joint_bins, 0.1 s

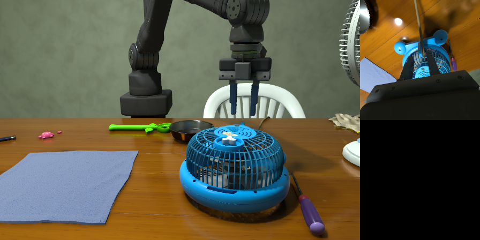R joints -33 52 58 0 70 49, 592 365 149, 0 0 -100, 29 96 0, 34. Camera 1200 269 297, -96 -9 -27, -9 100 -2

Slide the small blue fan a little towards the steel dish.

128 130 129 128 124 128 79
